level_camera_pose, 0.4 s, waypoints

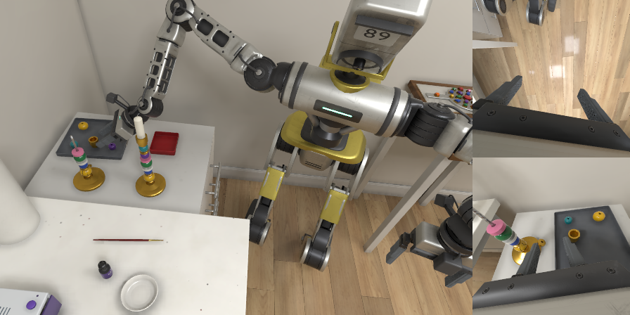R -377 720 724, -79 60 -10, -14 -1 99, 47. L 438 601 269, 0 100 0, 92 0 -38, 110. Base. Camera 819, 6 73 68, 100 -8 0
R406680431421560490486499599047 L610650317500600500592500462110 B500500500

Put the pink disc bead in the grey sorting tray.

R404668413431564465455499589047
